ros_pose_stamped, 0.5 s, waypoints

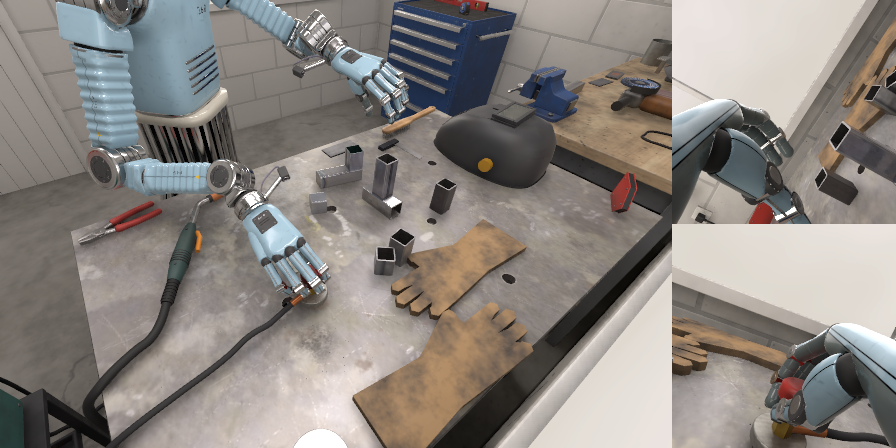R 480 -459 50, 44 -2 -90, 58 -76 30, 1, tips 16 82 123, 24 94 128, 7 104 129, -12 93 121, -28 96 106. L 555 -81 200, 43 6 -90, -65 71 -26, 75, tips 16 -43 128, 25 -135 128, 7 -135 128, -11 -135 122, -28 -138 106. Camera 569 -826 534, -11 72 -68, 99 16 2
right_pose: {position: {x: 0.4796, y: -0.4594, z: 0.0503}, orientation: {x: 0.914, y: 0.335, z: 0.209, w: 0.089}}
right_gripper: {position: 0.0006}
right_thumb: {thumb_x: 0.0158, thumb_y: 0.0819, thumb_z: 0.1227}
right_index: {index_x: 0.0243, index_y: 0.0941, index_z: 0.1285}
right_middle: {middle_x: 0.0069, middle_y: 0.1040, middle_z: 0.1290}
right_ring: {ring_x: -0.0122, ring_y: 0.0933, ring_z: 0.1206}
right_little: {little_x: -0.0275, little_y: 0.0956, little_z: 0.1060}
left_pose: {position: {x: 0.5554, y: -0.0812, z: 0.2002}, orientation: {x: -0.375, y: 0.900, z: -0.055, w: 0.214}}
left_gripper: {position: 0.0746}
left_thumb: {thumb_x: 0.0162, thumb_y: -0.0435, thumb_z: 0.1280}
left_index: {index_x: 0.0252, index_y: -0.1346, index_z: 0.1278}
left_middle: {middle_x: 0.0066, middle_y: -0.1345, middle_z: 0.1278}
left_ring: {ring_x: -0.0113, ring_y: -0.1354, ring_z: 0.1221}
left_little: {little_x: -0.0278, little_y: -0.1376, little_z: 0.1061}

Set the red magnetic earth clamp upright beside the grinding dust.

right_pose: {position: {x: 0.4805, y: -0.4579, z: 0.0549}, orientation: {x: 0.914, y: 0.334, z: 0.214, w: 0.085}}
right_gripper: {position: 0.0000}
right_thumb: {thumb_x: 0.0155, thumb_y: 0.0943, thumb_z: 0.1161}
right_index: {index_x: 0.0236, index_y: 0.0919, index_z: 0.1274}
right_middle: {middle_x: 0.0062, middle_y: 0.0917, middle_z: 0.1259}
right_ring: {ring_x: -0.0118, ring_y: 0.0911, ring_z: 0.1206}
right_little: {little_x: -0.0274, little_y: 0.0955, little_z: 0.1060}
left_pose: {position: {x: 0.5554, y: -0.0810, z: 0.2002}, orientation: {x: -0.375, y: 0.900, z: -0.055, w: 0.214}}
left_gripper: {position: 0.0750}
left_thumb: {thumb_x: 0.0161, thumb_y: -0.0437, thumb_z: 0.1280}
left_middle: {middle_x: 0.0065, middle_y: -0.1347, middle_z: 0.1278}
left_ring: {ring_x: -0.0114, ring_y: -0.1356, ring_z: 0.1219}
left_little: {little_x: -0.0278, little_y: -0.1378, little_z: 0.1061}
